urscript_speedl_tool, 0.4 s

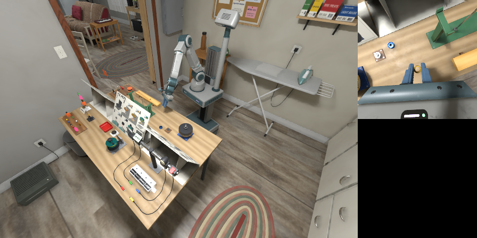R -137 860 1000, -36 91 -21, -51 -1 86, 17. Base. Camera 1811, -1 72 69, 100 1 0

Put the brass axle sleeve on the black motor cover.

speedl(in_tool([-0.046, -0.244, -0.045, 0.22, 0.00, -0.48]), a=5)
rq_move(255)
set_base([0.000, 0.000, 0.000])
